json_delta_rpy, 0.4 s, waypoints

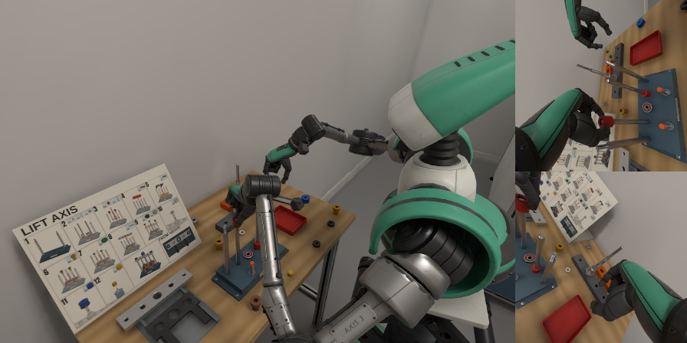R 481 -101 965, 0 -2 -100, 97 25 0, 19, tips 15 23 124, 15 71 125, 7 43 74, -10 40 66, -21 39 60. L 489 146 970, 36 17 -92, -46 89 -2, 9, tips 15 -30 124, 15 -64 125, 7 -45 63, -10 -43 56, -22 -41 51. Base. Camera 160 678 1498, 39 -77 -51, -89 -46 1

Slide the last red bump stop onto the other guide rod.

{"right": {"position": {"x": 0.0, "y": 0.2, "z": 0.0}, "grip": 0.19, "thumb": {"thumb_x": 0.1, "thumb_y": -0.1, "thumb_z": 0.0}, "index": {"index_x": -0.2, "index_y": -0.2, "index_z": 0.0}, "middle": {"middle_x": -0.1, "middle_y": 0.3, "middle_z": -0.5}, "ring": {"ring_x": 0.0, "ring_y": 0.1, "ring_z": -0.5}, "little": {"little_x": 0.2, "little_y": 0.0, "little_z": 0.1}}, "left": {"position": {"x": -1.0, "y": 0.4, "z": -9.1}, "rotation": {"roll": 9.3, "pitch": -17.8, "yaw": -21.6}, "grip": 0.00, "thumb": {"thumb_x": 1.1, "thumb_y": -9.9, "thumb_z": -2.8}, "index": {"index_x": 1.4, "index_y": 9.6, "index_z": -2.7}, "middle": {"middle_x": 0.0, "middle_y": -0.1, "middle_z": 0.0}, "ring": {"ring_x": -0.1, "ring_y": -0.3, "ring_z": -0.2}, "little": {"little_x": 0.4, "little_y": 0.0, "little_z": 0.0}}, "base": {"forward": -0.1, "left": 0.0, "turn_left": 0.0}}
